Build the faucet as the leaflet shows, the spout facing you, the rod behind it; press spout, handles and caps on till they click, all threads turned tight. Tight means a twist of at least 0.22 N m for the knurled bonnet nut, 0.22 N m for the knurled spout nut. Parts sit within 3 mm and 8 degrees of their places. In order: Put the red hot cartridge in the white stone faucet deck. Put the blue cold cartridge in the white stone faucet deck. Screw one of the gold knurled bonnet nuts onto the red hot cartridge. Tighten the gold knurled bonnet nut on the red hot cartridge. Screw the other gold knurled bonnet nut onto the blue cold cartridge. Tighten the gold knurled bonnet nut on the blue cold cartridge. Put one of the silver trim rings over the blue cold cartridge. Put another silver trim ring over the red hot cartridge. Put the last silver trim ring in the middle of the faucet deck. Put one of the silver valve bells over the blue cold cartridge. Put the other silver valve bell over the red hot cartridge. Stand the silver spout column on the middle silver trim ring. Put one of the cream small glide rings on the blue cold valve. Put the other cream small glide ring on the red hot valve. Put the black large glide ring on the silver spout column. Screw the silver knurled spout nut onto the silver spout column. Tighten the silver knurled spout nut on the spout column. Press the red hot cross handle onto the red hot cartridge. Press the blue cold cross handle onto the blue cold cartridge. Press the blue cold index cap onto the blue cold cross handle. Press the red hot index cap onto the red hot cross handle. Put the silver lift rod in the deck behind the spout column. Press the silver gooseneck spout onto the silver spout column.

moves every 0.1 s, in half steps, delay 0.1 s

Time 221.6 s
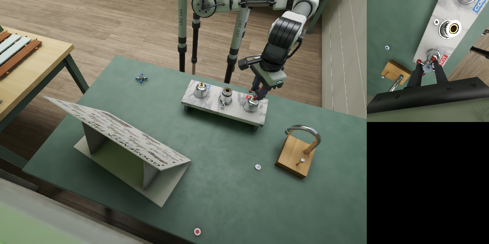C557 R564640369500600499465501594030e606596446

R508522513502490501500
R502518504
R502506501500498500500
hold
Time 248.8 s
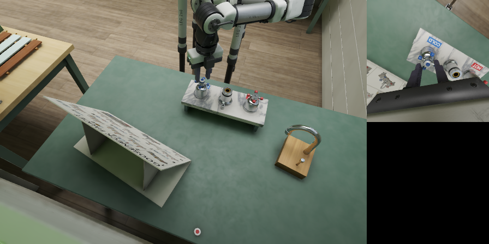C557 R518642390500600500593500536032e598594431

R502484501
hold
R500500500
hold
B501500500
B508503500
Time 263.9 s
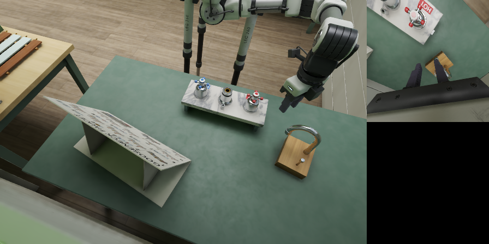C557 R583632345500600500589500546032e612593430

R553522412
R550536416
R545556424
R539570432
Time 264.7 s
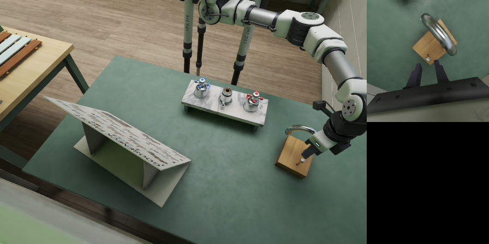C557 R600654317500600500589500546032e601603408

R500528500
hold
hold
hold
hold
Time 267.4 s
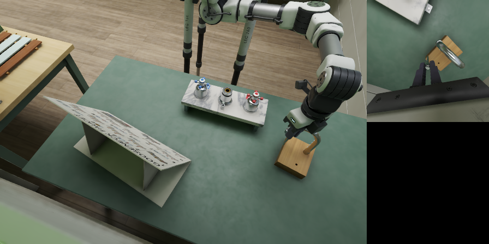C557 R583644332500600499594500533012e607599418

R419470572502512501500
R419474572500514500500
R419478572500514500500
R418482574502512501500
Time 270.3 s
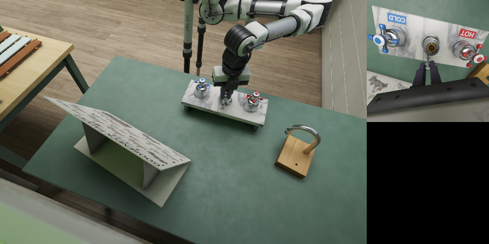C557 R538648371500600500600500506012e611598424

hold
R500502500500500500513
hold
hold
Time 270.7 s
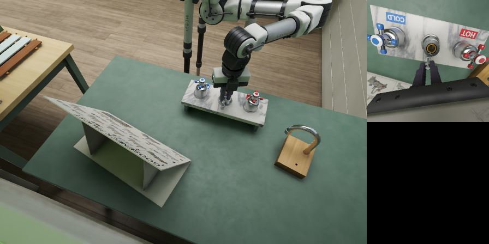C557 R538649371500600500600500506012e611599424

hold
hold
hold
hold
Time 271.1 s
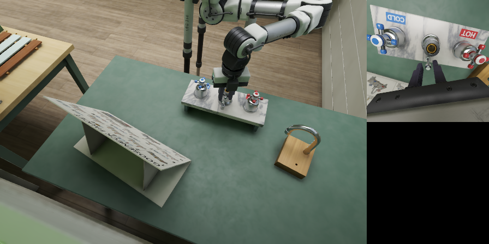C557 R538649371500600500600500506025e611599424

hold
R500480500500498500500
R504458498500496500516
R521448488498486499500
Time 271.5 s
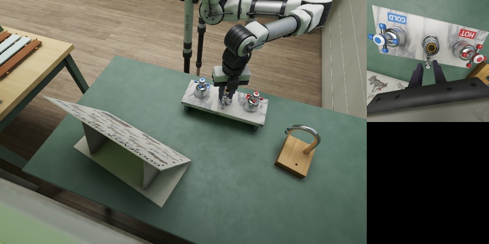C557 R538646371500600500600500507025e611598424

R543448474498476499500
R564456462500470500500
R580464454500470500500
R588470449500470500500e507484525
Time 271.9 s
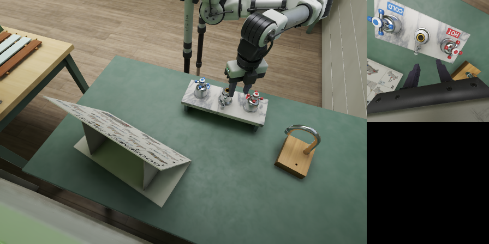C557 R549636365501600500597499525041e611593428

R590476449498472499500
R592482447498472499500
R590486446498472499500
R590488446498472499500
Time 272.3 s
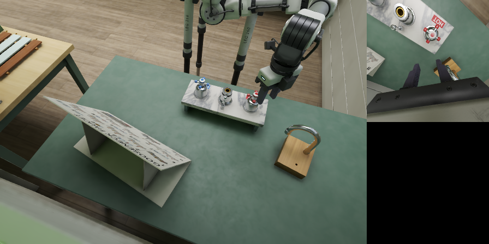C557 R568631354501600499589500545041e612591431

R590490446498474499500
R591496445498474499500
R591500445498472499500
R590504446498470499500
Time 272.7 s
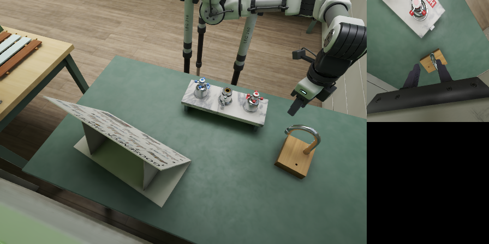C557 R588629342501600499578500562041e611590429

R587510447497470498500
R582522450497468498500
R570532457498470499500
R545538471500478497500
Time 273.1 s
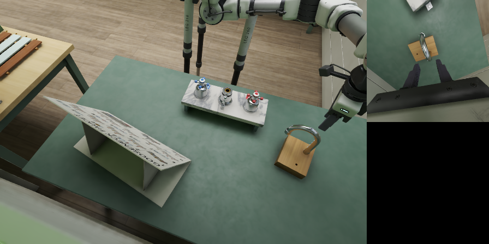C557 R607632332502600498562500579041e608592422

R518536486500486497500
R503522495
hold
R500502500
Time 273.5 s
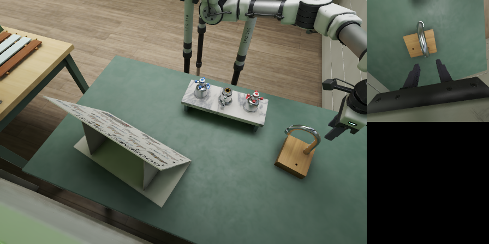C557 R612638329503600498555500584041e607595419

hold
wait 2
R498516499
R498536499
R500556500
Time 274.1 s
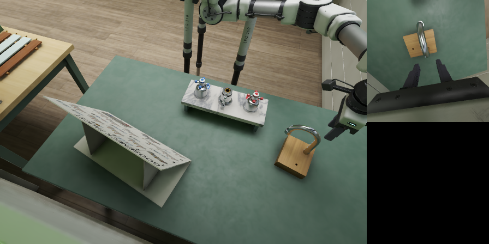C557 R611639329503600498555500584041e607596419

R499566502
R497570500499500502500
R498566499
R500554500
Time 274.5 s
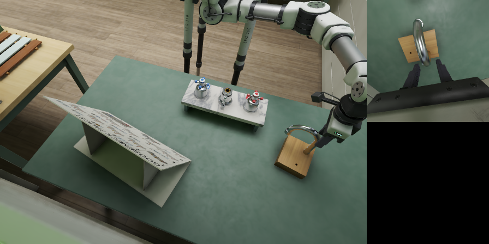C557 R611653329503600498555500584041e609602420

R499536502500498500460
R500518500500500500500
R500506500
R500500500500502500500
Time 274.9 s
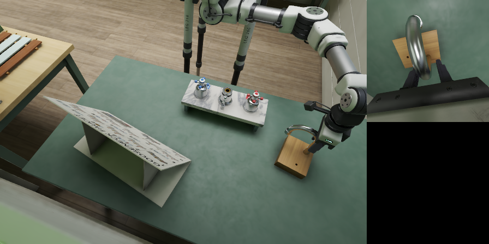C557 R611661329503600498554500584041e610606421

hold
hold
hold
hold
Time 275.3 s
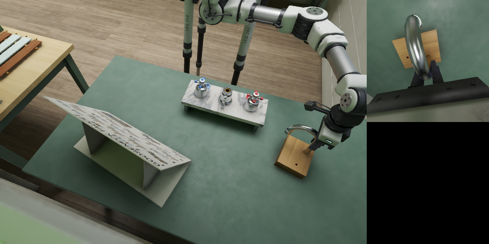C557 R611661329503600498555500583018e610606421

hold
R499478502
R496456502500502500500
R490440507500510500500
R482434514500520500500
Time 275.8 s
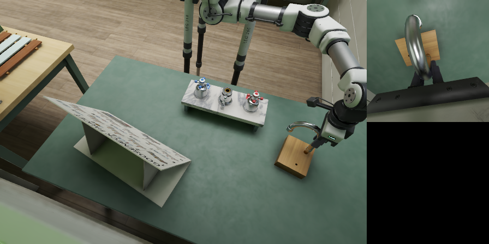C557 R610655329503600498556500583018e610604421

R467434526502530501500
R452440537502534501500
R442444547503536500500
R434446551503536500500
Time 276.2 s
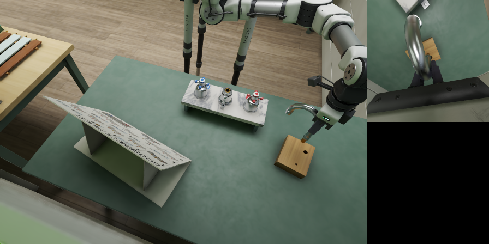C557 R602642336503600498573500568018e611597425

R431450556502536501500
R428452557502536501500
R427454558502536501500
R424458559502536501500
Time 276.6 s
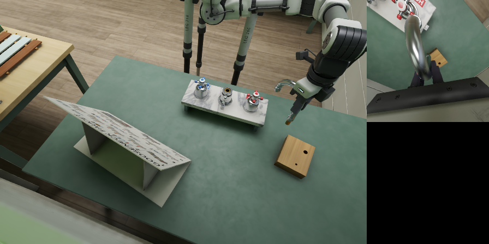C557 R587631347502600498589499546018e613592432

R423462560503536500500
R423464560504536501500
R423468560503536502500
R424472559502536501500
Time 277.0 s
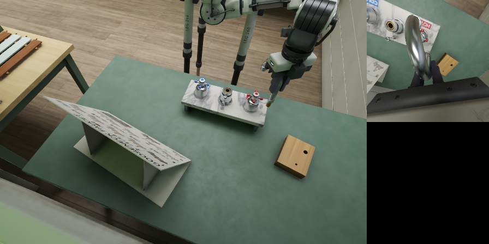C557 R570623360502600499598499520018e613588436

R425476557502536501500
R426482555502536501500
R430490553502536501500e496494492
R435498550503536502500e495496489
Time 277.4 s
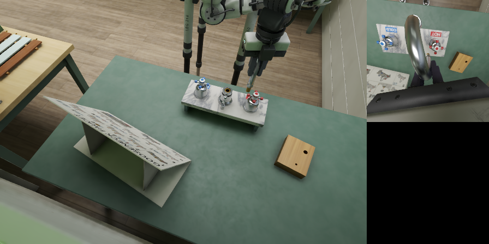C557 R554619372501600498600499493018e613587436

R443512543503536502500
R453528535502534501500
R471536521502524501500e501506498
R487536508502514501500e501488513
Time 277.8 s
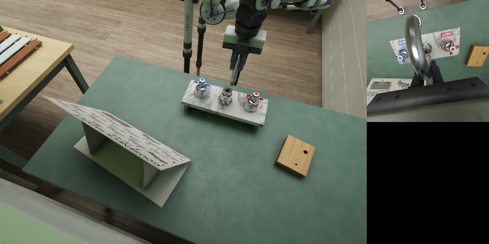C557 R542623381500600499595500468018e612588433

R498524503e501488513
R500508500500502500500
R500500500
hold
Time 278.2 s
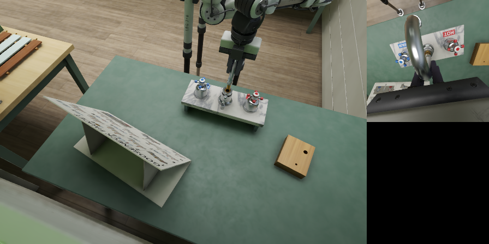C557 R542627381500600500593500464018e612586435

hold
R500500500
R498504496504500498500
R498508496
R500510497503500500500
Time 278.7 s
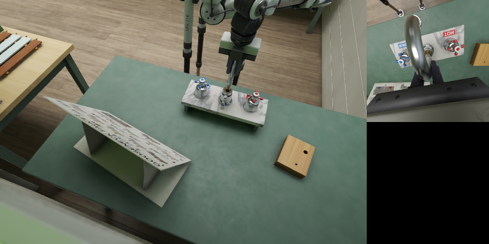C557 R542628381501600502593500464018e612586434

R500510500
R500510500
R500510500
R500510500
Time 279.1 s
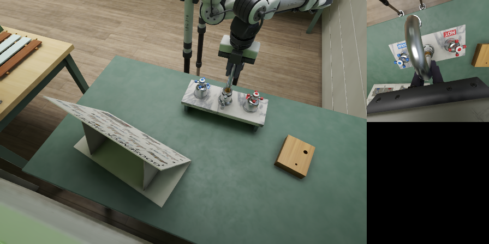C557 R542630381500600502593500464018e612587434

R500510500
R500512500
R500512500
R500510500
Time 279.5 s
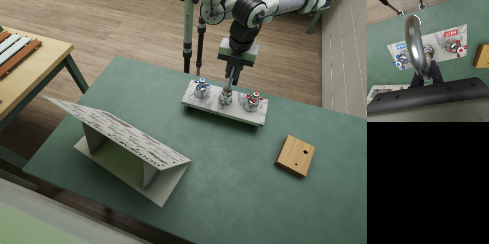C557 R542633381500600502593500464018e612589433

R500510500
R500510500
R500510500
R500510500
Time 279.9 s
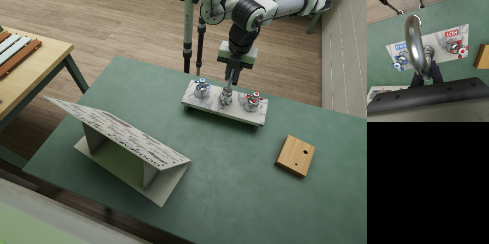C557 R542635381500600502593500464018e613590433

R500512500
R500512500
R501516498
R500520497
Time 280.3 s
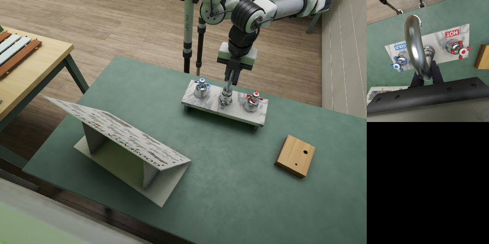C557 R542636381500600502593500464018e613591433

R500520497
R500502497
hold
hold
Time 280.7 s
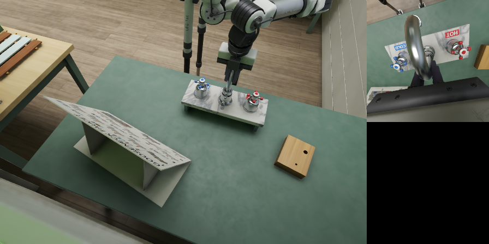C557 R542636381501600502593500464018e613591433

hold
hold
hold
R500498497
R500494497
hold
hold
R500500500500500500500
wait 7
R500500500500500500513
hold
hold
hold
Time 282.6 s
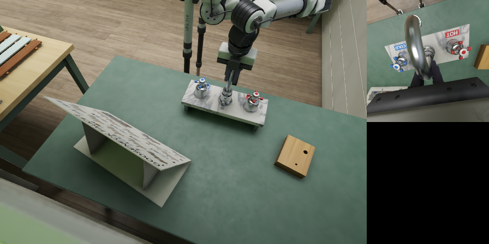C557 R542636381501600502593500464018e613591434

hold
hold
hold
hold
R500478500
